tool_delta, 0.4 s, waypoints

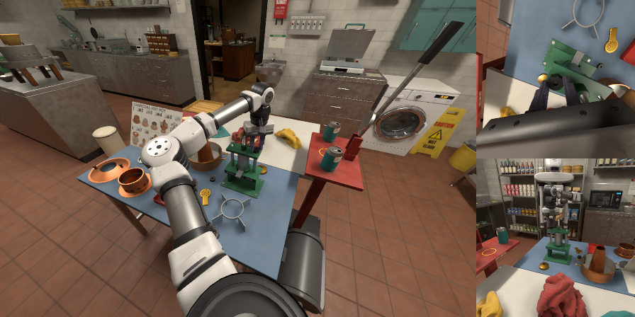R 79 410 544, 0 100 1, -97 0 -24, 29. Base. Head 7 41. Camera 676, 0 66 76, 100 0 0

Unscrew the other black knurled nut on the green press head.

R500500500500500424488 B500500500
